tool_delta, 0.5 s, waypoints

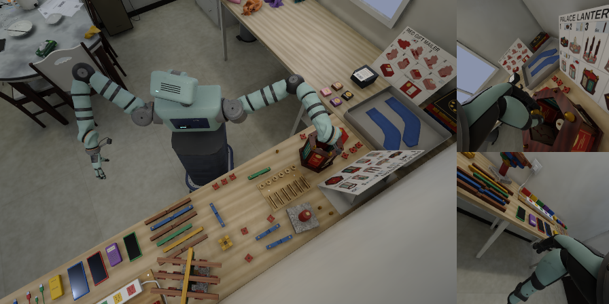R -697 1097 459, 0 100 0, 1 0 -100, 81, tips 13 -10 103, 18 89 104, 3 90 105. L 457 1000 540, 1 100 2, -76 2 -65, 8, tips 12 -29 105, 17 -50 106, 3 -50 105. Base. Camera 2052, -4 90 44, 100 4 0

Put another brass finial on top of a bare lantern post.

R500500500 L492416521501499457492t500494499i500503499m500502499 B500500500
